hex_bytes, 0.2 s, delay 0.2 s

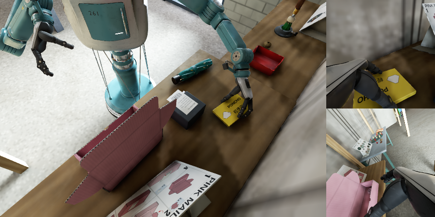R -356 441 477, 75 36 -55, -66 42 -62, 96, tips 15 -12 123, 21 106 124, 4 106 125. L 301 696 441, -40 85 -36, -59 7 81, 90, tips 15 6 125, 21 -94 127, 3 -103 125. Base. Camera 1516, -1 85 53, 100 1 0

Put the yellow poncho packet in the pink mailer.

80080080080080080000080080080080080080080080080088D9EC7537D981283037C800800800800800800800800800800800800
